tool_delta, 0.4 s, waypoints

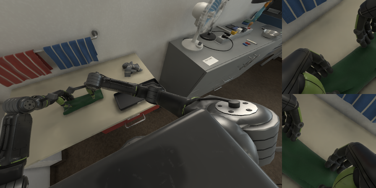R -321 521 328, -17 97 -15, -61 1 79, 36, tips 15 21 124, 21 72 125, 4 72 126, -12 73 122, -27 75 109. L -433 519 272, 21 98 4, 25 -1 -97, 36, tips 15 -22 125, 21 -73 125, 4 -73 125, -13 -73 121, -28 -75 110. Base. Head -26 57. Camera 1347, 0 84 54, 100 0 0

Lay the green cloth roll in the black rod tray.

R499499518492500500507t500496500i500503500m500503500r500503500l499503500 L494501517508500500507t500504500i500497500m500497500r500497500l500497500 B500500500
